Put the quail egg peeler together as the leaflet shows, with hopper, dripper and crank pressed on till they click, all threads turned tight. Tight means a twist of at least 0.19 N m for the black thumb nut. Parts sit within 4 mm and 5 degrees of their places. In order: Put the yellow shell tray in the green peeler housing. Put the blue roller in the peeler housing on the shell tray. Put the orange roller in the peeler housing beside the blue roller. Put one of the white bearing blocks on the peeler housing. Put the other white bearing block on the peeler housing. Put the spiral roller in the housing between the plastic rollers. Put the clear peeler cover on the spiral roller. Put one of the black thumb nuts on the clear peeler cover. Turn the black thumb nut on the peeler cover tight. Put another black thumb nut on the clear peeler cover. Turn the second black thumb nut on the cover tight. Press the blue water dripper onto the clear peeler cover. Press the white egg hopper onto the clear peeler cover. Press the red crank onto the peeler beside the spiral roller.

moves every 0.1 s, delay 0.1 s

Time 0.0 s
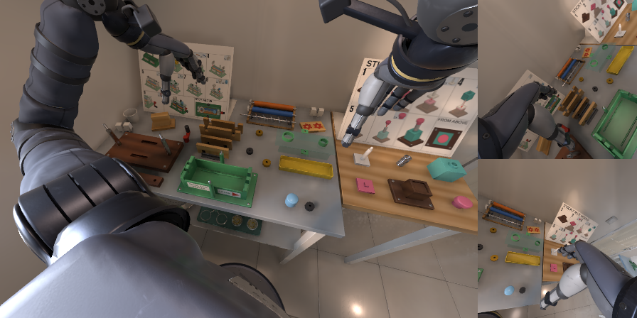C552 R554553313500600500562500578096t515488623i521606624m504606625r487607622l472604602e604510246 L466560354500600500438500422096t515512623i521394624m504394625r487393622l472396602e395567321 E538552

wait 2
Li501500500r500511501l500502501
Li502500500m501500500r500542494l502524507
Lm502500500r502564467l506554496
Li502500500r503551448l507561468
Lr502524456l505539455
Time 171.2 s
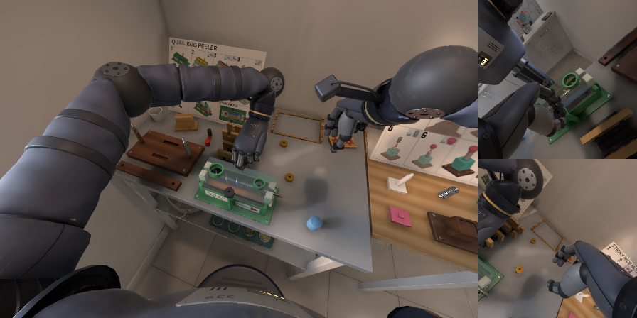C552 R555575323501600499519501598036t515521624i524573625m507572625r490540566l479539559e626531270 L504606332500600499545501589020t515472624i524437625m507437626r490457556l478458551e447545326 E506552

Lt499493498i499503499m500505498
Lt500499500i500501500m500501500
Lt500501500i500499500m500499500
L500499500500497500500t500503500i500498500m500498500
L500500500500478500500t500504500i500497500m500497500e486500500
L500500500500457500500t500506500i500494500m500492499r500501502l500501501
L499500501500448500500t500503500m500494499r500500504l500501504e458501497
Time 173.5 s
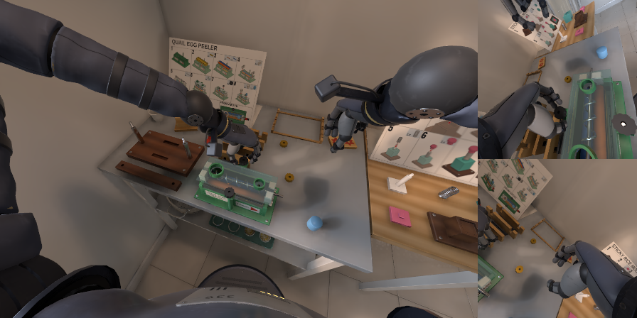C552 R555575323501600499519501598036t515521624i524573625m507572625r490540566l479539559e626531270 L504606332500600500404500472033t515477624i523429626m506429626r490460566l479461560e417511311 E506552

L500501498500481501500
L499500501500478500500
L498499502500478499500
L500499501500478499500
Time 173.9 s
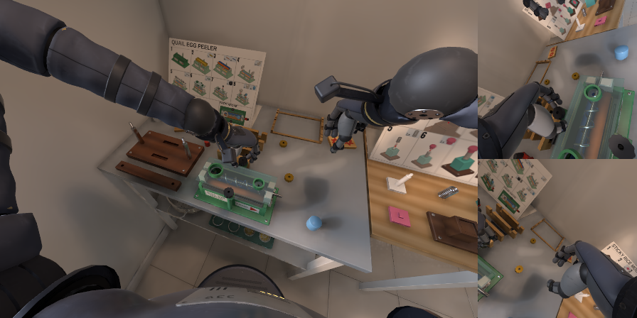C552 R555575323501600499519501598036t515521624i524573625m507572625r490540566l479539559e626531270 L503606332499600500415499447033t515477624i523429626m506429626r490460566l479461560e417512311 E506552

L502500500500469500500
L502500499500456501500e526507512
L501500500500448501500
L500500500501446500500e550499512
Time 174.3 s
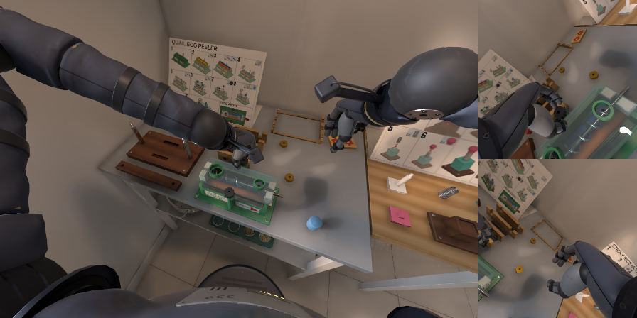C552 R555575323501600499519501598036t515521624i524573625m507572625r490540566l479539559e626531270 L504606332500600499449500414033t515477624i523429626m506429626r490460566l479461560e420518315 E506552

L500501500501445501500
L500500499500446501500e554498505
L501501499499446501500e551498501
L500500500500446501500
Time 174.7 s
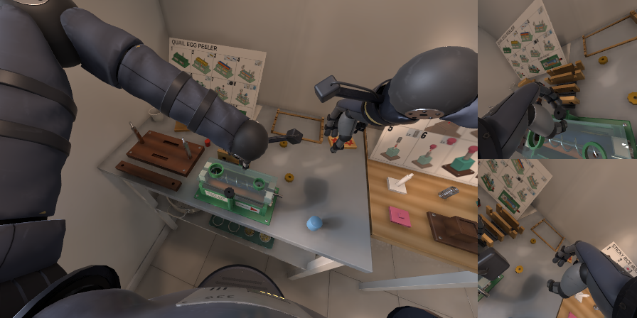C552 R555575323501600499519501598036t515521624i524573625m507572625r490540566l479539559e626531270 L503606332500600500526500404033t515477624i523429626m506429626r490460566l479461560e441518319 E506552

L500500499500445501500
L500500499499446500500t500498500i500503500m500502500e526515503
L500501499499462500500t500495500i500506500m500506500
L500501499500484500500
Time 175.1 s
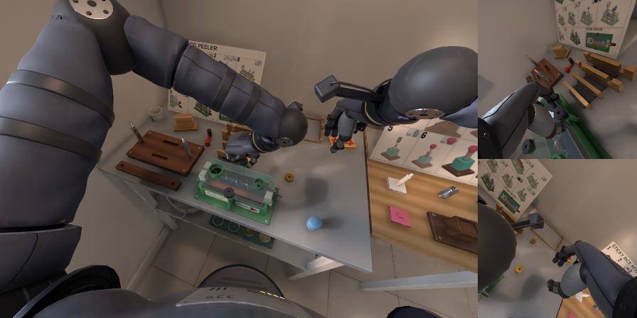C552 R555575323501600499519501598036t515521624i524573625m507572625r490540566l479539559e626531270 L503606332500600500588500453032t515477624i523429626m506430626r490460566l479461560e455522320 E506552

Lt500496500i500506500m500506500
Lt500496500i500506500m500506500
L500500500499500500500t500501500i500506500m500501500
Lt500496499i500503499m500502499
